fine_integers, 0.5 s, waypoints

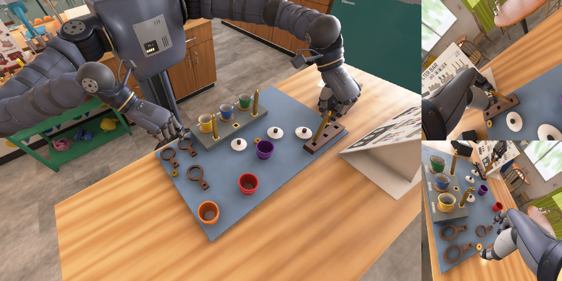R 470 -182 173, 0 0 -100, 78 63 0, 49, tips 15 3 124, 15 90 125, 6 44 74, -10 40 66, -21 39 59. L 726 212 166, 1 0 -100, -100 6 -1, 0, tips 16 -36 124, 16 -57 125, 7 -45 64, -10 -43 56, -22 -41 51. Base. Camera 860 -269 589, -54 32 -78, 61 78 -10
47009,-18175,17312,-13508,-28357,1,4896,1533,298,12424,1518,9018,12531,599,4372,7427,-990,4000,6589,-2122,3947,5918,72635,21191,16637,-21568,22804,-90,0,1573,-3629,12414,1593,-5700,12528,656,-4489,6362,-1043,-4322,5649,-2208,-4143,5100,0,0,0

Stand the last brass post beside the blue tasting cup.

46685,-18798,11477,-7108,-30617,-93,2557,1521,1686,12435,1509,7620,12538,597,4370,7417,-994,3993,6577,-2096,3949,5932,64253,16480,20755,-21545,22786,19,0,1862,-6276,11226,2089,-3014,11244,653,-4491,6247,-1031,-4279,5578,-2107,-3993,5231,19,0,2
